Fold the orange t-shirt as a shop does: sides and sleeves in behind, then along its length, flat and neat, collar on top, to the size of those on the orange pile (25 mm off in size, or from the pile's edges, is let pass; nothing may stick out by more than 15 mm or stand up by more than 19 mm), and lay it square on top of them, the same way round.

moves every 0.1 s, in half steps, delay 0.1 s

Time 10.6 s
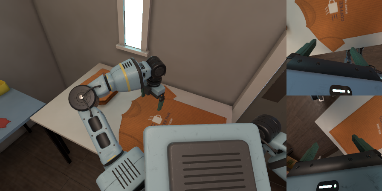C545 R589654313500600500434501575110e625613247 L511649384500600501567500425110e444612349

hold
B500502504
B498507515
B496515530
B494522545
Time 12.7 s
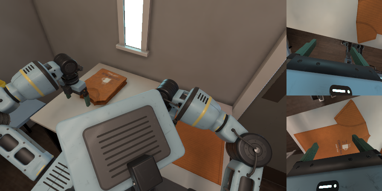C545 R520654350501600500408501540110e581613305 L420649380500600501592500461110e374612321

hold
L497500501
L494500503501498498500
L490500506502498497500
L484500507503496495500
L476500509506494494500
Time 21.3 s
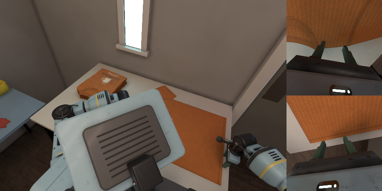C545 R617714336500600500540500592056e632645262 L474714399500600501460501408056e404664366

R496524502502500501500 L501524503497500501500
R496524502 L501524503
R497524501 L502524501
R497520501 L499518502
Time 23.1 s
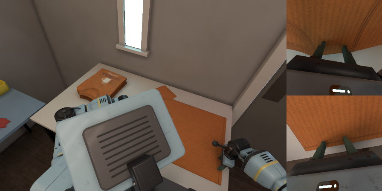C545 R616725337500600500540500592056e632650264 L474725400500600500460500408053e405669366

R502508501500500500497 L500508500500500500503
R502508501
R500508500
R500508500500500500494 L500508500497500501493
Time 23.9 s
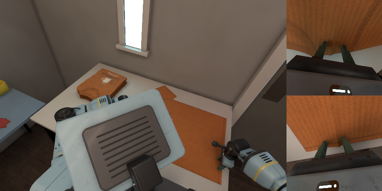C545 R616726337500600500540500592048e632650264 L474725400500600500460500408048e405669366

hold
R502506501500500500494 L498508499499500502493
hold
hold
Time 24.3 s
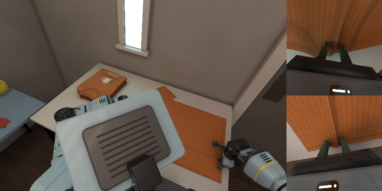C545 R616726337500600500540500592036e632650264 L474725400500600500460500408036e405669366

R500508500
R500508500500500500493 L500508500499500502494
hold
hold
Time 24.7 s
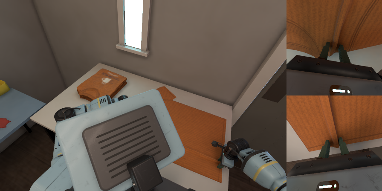C545 R616726337500600500540500592029e632650264 L474725400500600500460500408030e405669366

L500508500498500499500
R503506499500500500494 L500508500498500499494
hold
R502508501500500500494 L498508499499500502493
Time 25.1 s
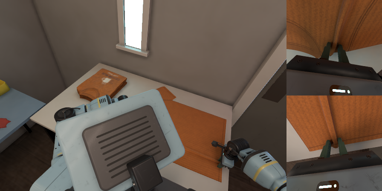C545 R616726337500600501540500592024e632650264 L474725400500600500460500408024e405669366

hold
hold
hold
R501508498500500500493 L500508500499500502494
hold
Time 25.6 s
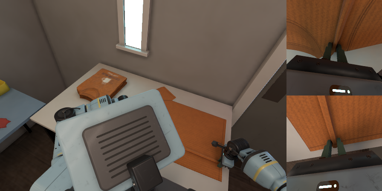C545 R616726337500600501540500592018e632650264 L474725400500600500460500408017e405669366

R503506499500500500496 L500508500500500500496
hold
R501508498
hold
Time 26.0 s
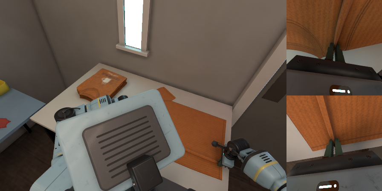C545 R616726337500600501539499592007e632650264 L474725400500600500460500408007e405669366

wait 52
R502506501 L499504502
R503500502 L498500503
R503494502 L500494504499500502495
R504488505498500499495 L502486505
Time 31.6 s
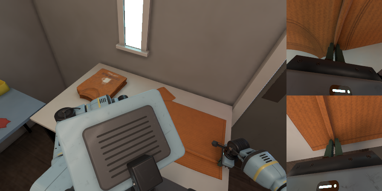C545 R616726337500600501539499592006e632650264 L474725400500600500460500408007e405669366

R504480505 L503480506
R503478506 L502480508
R504478505 L502480508
R503478506 L502478508
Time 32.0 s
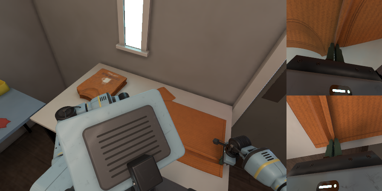C545 R617722339500600500539500592004e632649265 L475721402499600500460500408004e406668367

R505478507 L501478507
R505478507 L501478507
R503478506497502501500 L502478508
R504478505 L502478508
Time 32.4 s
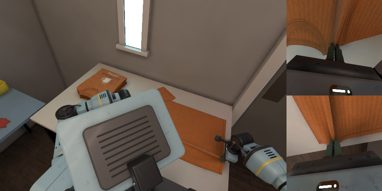C545 R618717340500600500540500592004e632647265 L475716403500600500460499408004e407666367

R504478505 L501478507
R504480505 L502480505
R502488504 L502488504
hold
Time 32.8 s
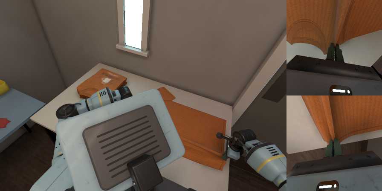C545 R618712341500600499540501592004e631646266 L476711405500600500460500408004e409664368

hold
hold
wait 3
R503484506 L501486507
R506470513 L504470514
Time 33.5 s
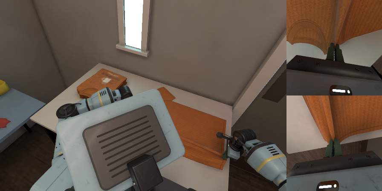C545 R619712342500600499540501592004e631646267 L476711405499600500460499408004e409664368

R507464516 L507464516
R507466516 L507464516
R507464516 L506464517
R507464516 L506464517
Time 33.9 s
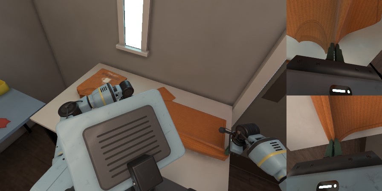C545 R620704345500600499540501591004e630643269 L477703408500600499460499408004e412661369

R507464516501498498500e490478513 L507466516
R507464516 L507466516e519480506
R507464516 L506466517e514474503
R507466516 L506464517e517480503
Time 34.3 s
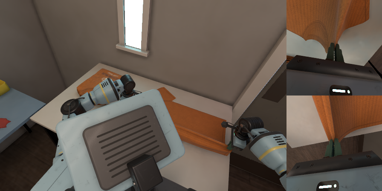C545 R622696349500600499540500592004e628639272 L479695412500600499460499408004e416658371

R508466514 L507464516e519482504
R507464516 L506466517
R508468514 L507468516
R509460517 L507462516
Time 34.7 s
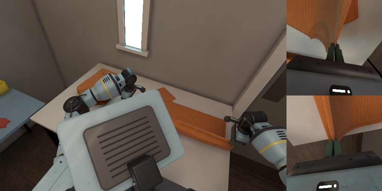C545 R623689352500600499540501592004e626637275 L480688416500600499460499408004e420653371

R507466516 L505464516
R507466516 L506466517e519474499
R505466515 L507466516e519464499
R507464516 L507464516
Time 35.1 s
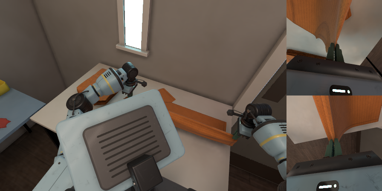C545 R625681356500600499540500592004e623634279 L482680419500600499460499408004e425649372

R507464516 L506466517
R507464516 L506466517
R507464516 L506464517
R508466514503500499500 L507464516
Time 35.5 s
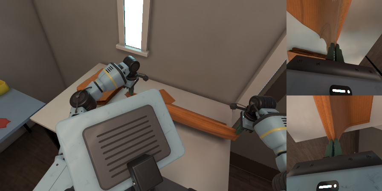C545 R626673359500600499540501592004e619631283 L483672423500600499460499408004e430643372

R506468513 L505466515
R506470513 L505470515
R506474513 L504474514
R506476510 L505478512502500501500
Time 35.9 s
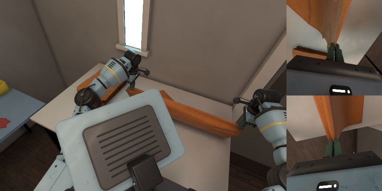C545 R628666362500600500540499592004e615628287 L485665426500600499460499408004e437638371

R504478509 L504480509
R503482506 L502480508
R503486506 L502484508
R503488506 L503488506
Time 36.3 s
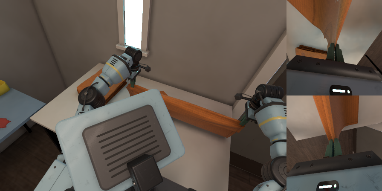C545 R628662364500600500540499592004e611627291 L485661428500600500460500408004e442635370

hold
R500498500
R501498498
hold
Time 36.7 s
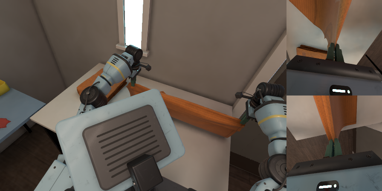C545 R629661365501600500540499592004e609626292 L486660428500600500460500408004e445634370

hold
hold
hold
hold
R499506497 L498504499501500498500
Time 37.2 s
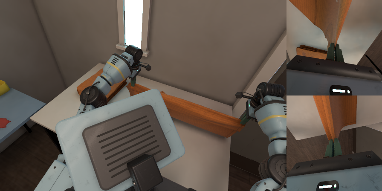C545 R629661365500600500540499592004e609626292 L486660428500600500460500408004e445634370

R499512497 L498510496
R498516495503500499500 L498516495503500499500
R498518495 L498518495503500499500
R498520492503500499500 L496520491504500498500
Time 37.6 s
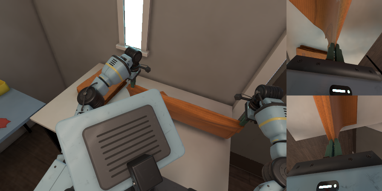C545 R629663364501600502540498592004e612627290 L485663428500600501460502408004e441636371

R496522491503500499500 L494522490504500498500e463514504
R495524488503500499500 L494524487504500498500e459510500
R495524484504500498500e524506470 L493524484e461516501
R493526480504500498500e525502464 L490524481504500498500
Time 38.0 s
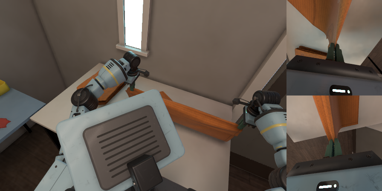C545 R628669362502600504540496592004e616629285 L484668425502600504460505408004e433639371

R491524479505500498500 L490526478504500498500
R491530476 L489530475503500499500
R489526475504500498500 L489528475504500498500
R488528472504500498500 L486528472504500498500
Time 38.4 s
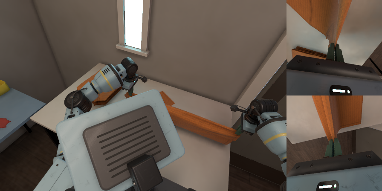C545 R625674357503600507540493592004e622630278 L482674420503600507460508409004e424644371

R487526470505500498500 L485526471504500498500
R487524470505500498500 L486526469504500498500
R489524471504500498500 L487526470504500498500
R487524470504500498500 L486526469503500499500e460506489
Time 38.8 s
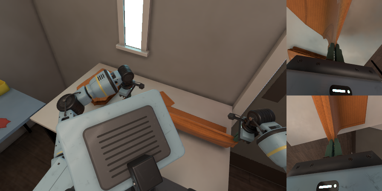C545 R623680350505599511539488591004e627633269 L480680414505599511460512409004e415648370

R487524467 L486524469503500499500
R488524465504500498500 L486522469505500498500
R487524467505500498500e513504461 L486524469
R486524469505500498500 L484526468504500498500
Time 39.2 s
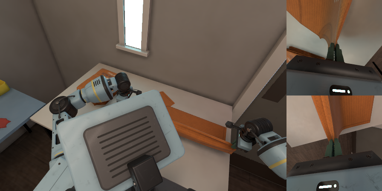C545 R620686343506599514539485591004e630636261 L477685407506599514460516410004e407650367

R486524469 L486524469504500498500
R488526468504500498500 L486526469504500498500
R488524468 L486524469504500498500
R487526470504500498500 L486524469503500499500
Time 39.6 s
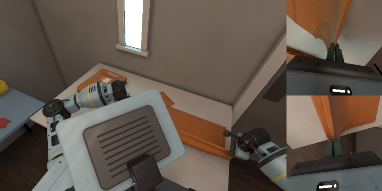C545 R617691337507598517539481590004e633638253 L474691400508598517461519410004e400653364

R487526470504500498500 L487524470504500500500
R489526471504500498500 L487528470504500498500
R489526471504500498500 L486528472504500498500
R489526471503502499500 L486526472
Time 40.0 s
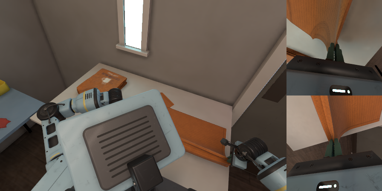C545 R614697330509598520538478590004e635642247 L471696394510597520461522411004e394655361

R488526472503500499500 L486526472503500499500
R488528472504500498500 L488524472504498498500
R487528470504500498500 L486526472504500498500
R487526470504500498500 L486526472503500499500
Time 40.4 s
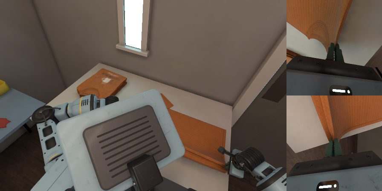C545 R611703324510597522538476589004e635645241 L468702387511597523462525411004e388658358

R488526472 L487526470503500499500
R489526471503500499500 L487526470503500499500
R489526471505500498500 L486526472505500498500
R489526471 L486526472
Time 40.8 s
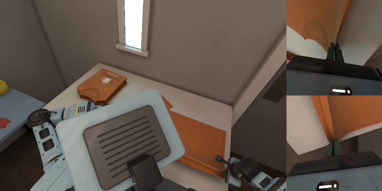C545 R608708317511596525538473588004e636649235 L465708381511596525462528412004e384660354

R486526472504500498500 L486526472504500498500
R488526472 L488526472
R488526472503500499500 L488524472503500499500
R490524473503500499500 L490522473503500499500
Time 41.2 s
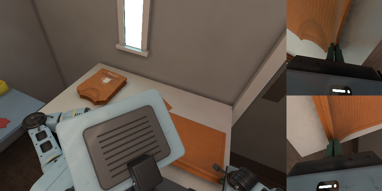C545 R606714311512595527537470588004e636652229 L463714375513595528462530413004e380661350

R491522476504500498500 L488520477503500499500
R491520479 L489520480503500499500
R493516480503500499500 L492518482
R494514483503502499500 L495516485501500498500
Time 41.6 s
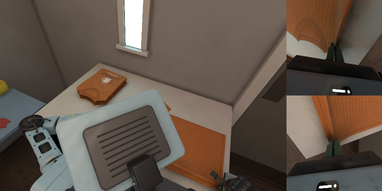C545 R603719306513595530537468587004e635655224 L461718370513595530462533413004e377663347

R495514485 L494512490
R496512491501500498500 L496508495
R498510492
hold
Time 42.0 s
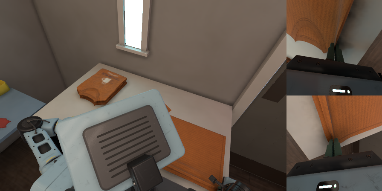C545 R602722303513594531537467587004e634657221 L460720368514594530462533413004e375663345

hold
hold
hold
R500500500500500500510 L500500500502498501510
R500500500500500500508 L500498500500500500508
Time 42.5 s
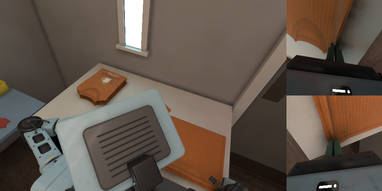C545 R602722303513594531537467587006e634657221 L460720368514594530462533413004e375663345

R500498500
L499498502
hold
hold
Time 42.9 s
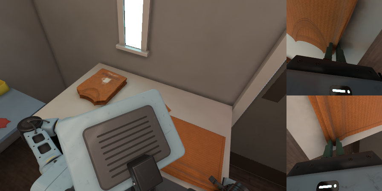C545 R602722303513594531537467587012e634657221 L460720368514594530462533413012e375663345

R500500500500500500508 L500500500500500500508
hold
R502496501500500500512 L500498500500500500508
R502494501 L500494500
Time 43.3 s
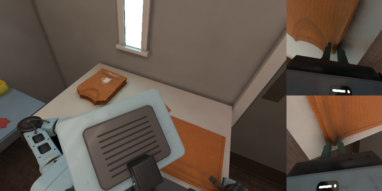C545 R602722303513594531537467587026e634657221 L460720368514594530462533413025e375663345

R502490501 L500490500500500500503
R498486499499500502500 L500486500
R498482496496500502507 L499482497496500502505
R496476495494500503500 L499478497494500503500
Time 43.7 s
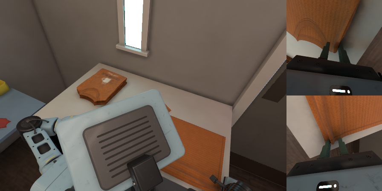C545 R602719303512595530538468587032e634657220 L460718368514595529462532413033e375663345

R498468496491500504507 L500472500493500505506
R498466496488500505500 L498466499490498506500
R499462497485500505503 L499462497487498506503
R500462500487500506500 L499464497487500506500
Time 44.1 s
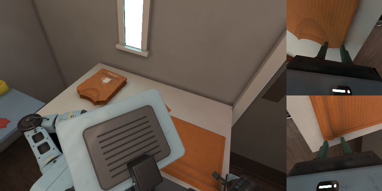C545 R602712302510597523539475589043e634655222 L459711367510597523462525411043e377661347

R502464505488500505503e503474520 L501468503490500506503e513482514
R505466512488500505500 L504470509490500506500
R509466521491500504503 L508470518490500506503
R511470529491500504500 L512472528491500504500
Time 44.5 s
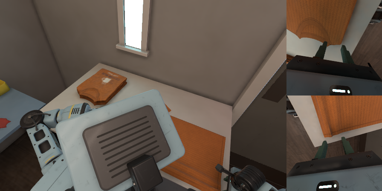C545 R603704304506599514540485591049e635650227 L460703369506599514461516409049e380658350

R513472537490500506503 L515474534491500504503
R516474544490498506500 L515478538490500506500
R521478549491500504500 L517480542490500506500
R521484549492500502500 L519484543491500504500
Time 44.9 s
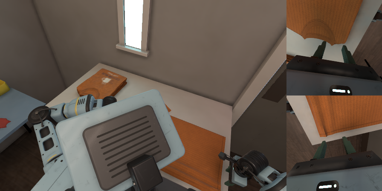C545 R606698312502600507540493592052e635645236 L463698376502600507461507408051e386656356

R518488545494500503503 L518488540494500503503
R515490538495500502500e494480538 L515492534495500502500
R512494532495500502500 L512494528497500501500
R507496520 L506498517497500501500
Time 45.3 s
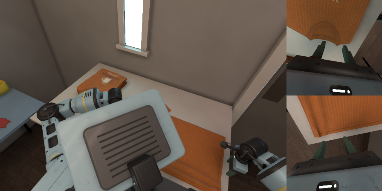C545 R610696322500600501540499592055e634641247 L467696384501600501460501408054e393656361

L502500508
R502500501 L502500501
hold
hold
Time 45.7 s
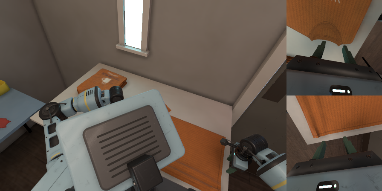C545 R610695323500600500540500592055e634640250 L467695386500600500460500408054e395656362

R503500506 L502500508
R507500516 L506500517
R510502527 L512502528
R513504533 L517504535
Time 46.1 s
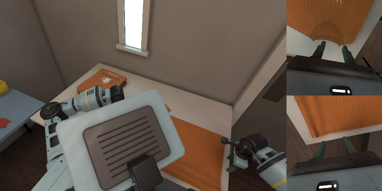C545 R611695326500600500540500592055e634640251 L468695388500600500460500408054e396656363

R518506538 L520506541e531494515
R519510543500500500497 L522508547
R520514546 L521510551
R521518549 L525516553502500501497
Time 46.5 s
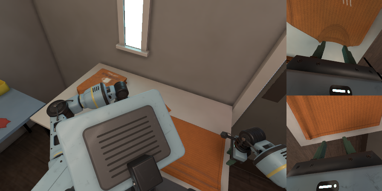C545 R615697334500600500540500592052e632640258 L472697398500600500460500408054e402655366

R521520549 L525518553
R522524547 L524522551
R520526541 L522524547
R518528538501500498497e487504534 L519526543
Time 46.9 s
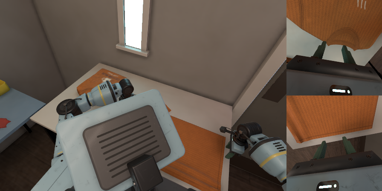C545 R620702345500600500540500592052e630642267 L478701409500600500460500408051e411657369

R514528536 L518528538
R513530533 L515530534
R512534528 L514532531e527504506
R512536523 L514534528
